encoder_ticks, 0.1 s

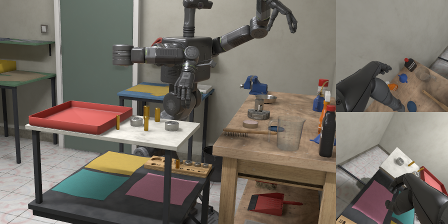R joints 64 98 -59 133 -120 101 -76, 292 -485 365, 0 0 -100, 31 -95 0, 25, tips 15 27 124, 24 68 125, 7 67 125, -10 40 66, -21 39 60. L joints 114 1 -56 61 61 -112 50, 504 -10 680, 0 0 -100, -100 0 0, 96, tips 15 12 123, 21 -106 124, 4 -106 125, -13 -107 122, -28 -104 102. Torso joints 391. Base. Camera 1168 -1948 767, -54 81 -25, 83 56 3
2773,3168,1372,3564,683,3198,1183,25,15,27,124,24,68,125,7,67,125,-10,40,66,-21,39,60,3347,2065,1412,2747,2739,775,2620,96,15,12,123,21,-106,124,4,-106,125,-13,-107,122,-28,-104,102,391,0,0,2048

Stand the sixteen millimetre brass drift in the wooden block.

2836,3192,1391,3520,720,3216,1092,26,15,26,124,24,68,125,7,67,125,-10,40,67,-21,40,59,3347,2064,1412,2746,2739,775,2619,96,15,12,123,21,-106,124,4,-106,125,-13,-107,122,-28,-104,102,391,0,0,2048
